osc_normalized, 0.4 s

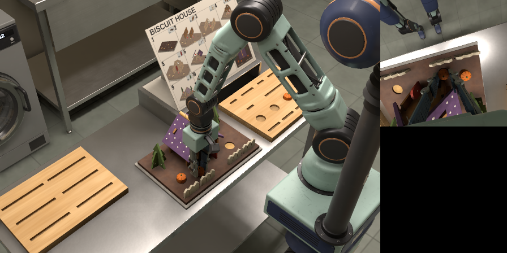R 387 107 50, 1 0 -100, 3 100 0, 31. Base. Camera -288 825 1196, 50 -51 -70, -71 -71 0

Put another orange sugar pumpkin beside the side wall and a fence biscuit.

[0.000, 0.000, -0.004, 0.000, 0.000, 0.000, 0.41, 0.000, 0.000, 0.000]
